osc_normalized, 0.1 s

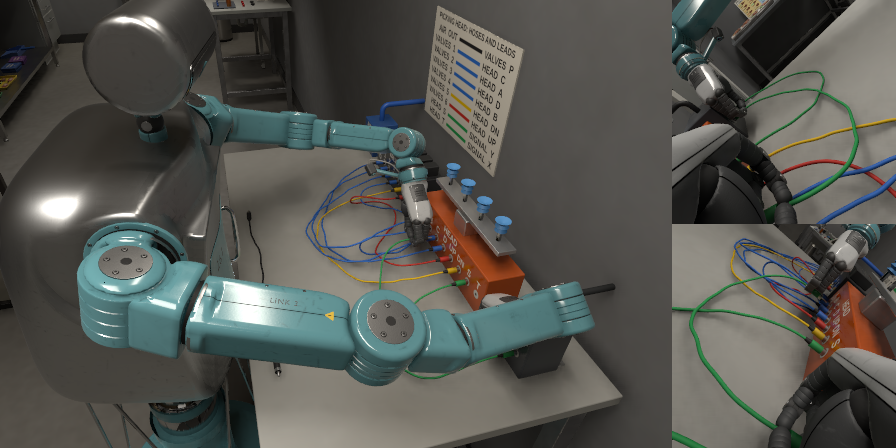R 610 -134 35, -5 1 -100, -2 100 1, 0, tips 19 37 105, 19 52 108, 6 44 63. L 538 139 55, 1 -5 -100, -16 99 -5, 0, tips 17 -38 105, 20 -53 108, 6 -45 63. Base. Camera 262 -647 716, 10 79 -60, 99 -12 0

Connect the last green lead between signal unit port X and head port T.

[0.006, 0.002, -0.002, 0.000, 0.000, 0.000, 1.00, 0.000, 0.000, 0.000, 0.000, 0.000, 0.000, 0.000, 0.000, 0.000, 0.000, 0.000, 0.000, 0.000, 0.000, 0.000, 1.00, 0.000, 0.000, 0.000, 0.000, 0.000, 0.000, 0.000, 0.000, 0.000, 0.000, 0.000, 0.000]
